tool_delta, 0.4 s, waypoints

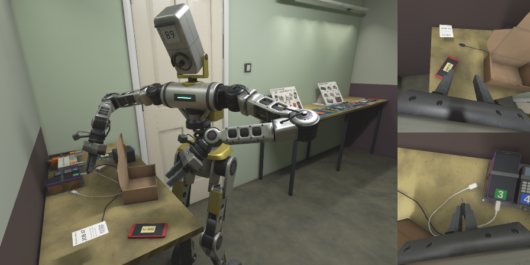R -503 421 879, -23 91 -33, -82 0 57, 9. L -112 368 673, -75 64 -17, -22 0 98, 46. Base. Camera 523, -1 29 96, 100 3 0

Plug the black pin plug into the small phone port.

R432615486480524535491 L500500500 B500500500
